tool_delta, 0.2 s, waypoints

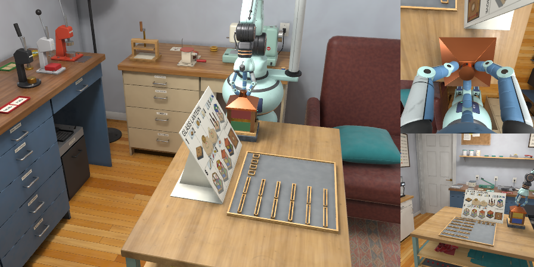R 185 715 1703, -2 98 -21, -75 12 65, 36, tips 0 -27 147, 22 12 146, -22 13 147. Base. Camera 1780, 0 48 88, 100 0 0

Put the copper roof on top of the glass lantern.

R500500500500500500502t500500500i502501500m498501500
